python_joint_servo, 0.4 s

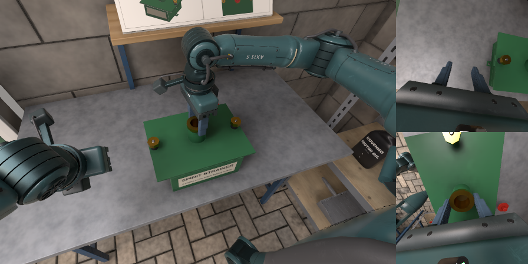R joints 71 46 -71 107 -101 99 -9, 439 -192 148, -1 1 -100, 92 -39 -1, 53. L joints 99 35 -110 108 67 -50 -127, 515 63 159, 45 -29 -85, -52 -85 1, 46. Torso joints 408. Base. Camera 204 77 552, 41 -48 -78, -74 -68 3
right.servo_j([1.235, 0.796, -1.237, 1.873, -1.759, 1.719, -0.150])
right.gripper.move(0.053)
left.servo_j([1.730, 0.604, -1.924, 1.887, 1.165, -0.880, -2.218])
left.gripper.move(0.046)
torso.move(0.408)
base.move(0.000, 0.000, 0.000)

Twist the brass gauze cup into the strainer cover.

right.servo_j([1.212, 0.794, -1.254, 1.865, -1.789, 1.693, -0.155])
right.gripper.move(0.043)
left.servo_j([1.730, 0.601, -1.923, 1.879, 1.173, -0.879, -2.225])
torso.move(0.407)
